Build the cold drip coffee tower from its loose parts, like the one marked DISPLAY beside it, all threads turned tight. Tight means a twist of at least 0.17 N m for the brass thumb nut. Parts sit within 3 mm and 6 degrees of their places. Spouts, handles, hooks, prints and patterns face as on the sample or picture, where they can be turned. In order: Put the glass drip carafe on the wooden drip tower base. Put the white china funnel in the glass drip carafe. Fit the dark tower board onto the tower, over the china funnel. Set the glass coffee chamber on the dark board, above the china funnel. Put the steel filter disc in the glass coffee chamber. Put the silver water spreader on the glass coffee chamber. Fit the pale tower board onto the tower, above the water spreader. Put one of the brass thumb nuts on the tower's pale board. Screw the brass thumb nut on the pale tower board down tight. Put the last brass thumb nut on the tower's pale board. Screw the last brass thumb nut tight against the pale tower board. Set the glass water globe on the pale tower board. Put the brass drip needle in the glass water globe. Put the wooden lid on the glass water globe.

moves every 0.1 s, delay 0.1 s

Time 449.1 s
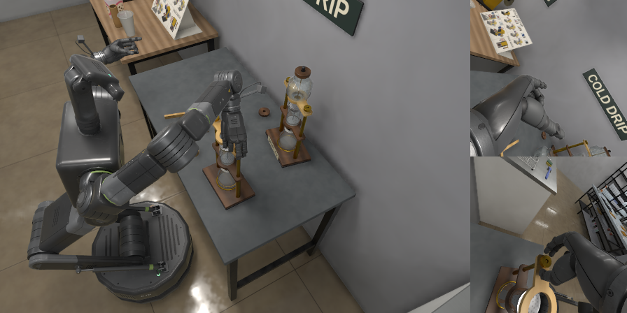C553 R503704411500600500518500402036t515521625i524572626m507572625r490540566l479539560e463649367 L395694542599488492491493401073t515512623i516395624m505453592r489455595l476448600e347774498

Lm501503491r501502486l501504474
Lm500500494r500500498l500500491
Lr500500498
Ll500500498
Lr500500498l500500498
Lr500500498
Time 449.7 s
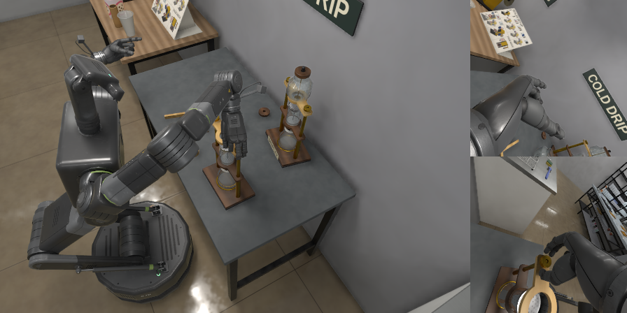C553 R503704411500600500518500402036t515521625i524572626m507572625r490540566l478539560e463649367 L395694542599488492491493401072t515512623i515395624m506456574r490460568l479462562e347774498

Ll500500498
hold
Lr500499499
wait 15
R500493499 L505501501500503501500t500498501i500508502
R500485499t500498500i500503500m500502500 L511504504501506503500t500493502i500510502
R501476499500499500500t500492500i500508500m500508500e490490504 L519509508502511506500t500488501i500509501
R502472498500497499500t500487500i500513500m500513500e485485504 L525512509502514507500t500494501i500505500
